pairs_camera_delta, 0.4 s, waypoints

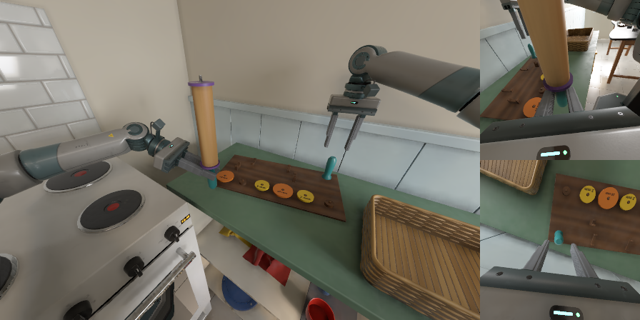R 351 -55 580, -1 85 52, -94 -19 30, 56. L -85 41 518, 90 44 9, -16 52 -84, 25. Base. Head 2 31. Camera 410, 0 -85 -52

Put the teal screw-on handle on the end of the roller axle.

R: position x=+4 y=+76 z=+48 rotation rx=+0.2 ry=-0.9 rz=-1.4 | L: position x=+0 y=-1 z=-1 rotation rx=+0.0 ry=+0.1 rz=-0.1 grip=-25 | base forward=+0 left=+0 turn_left=+0.0
